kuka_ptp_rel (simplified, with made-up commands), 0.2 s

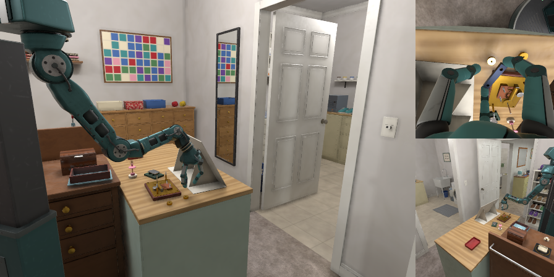R joints 33 25 79 -24 -72 -142, 472 -304 90, 0 1 -100, -34 94 1, 57, tips 0 -18 153, 41 23 153, -40 23 153. Torso joints 813. Base. Camera -525 -694 545, 93 29 -23, 30 -96 1

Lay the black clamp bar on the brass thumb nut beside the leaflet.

PTP_REL {A1 -0.06, A2 -0.21, A3 -4.10, A4 -0.72, A5 3.90, A6 1.96}
GRIP(42.6)
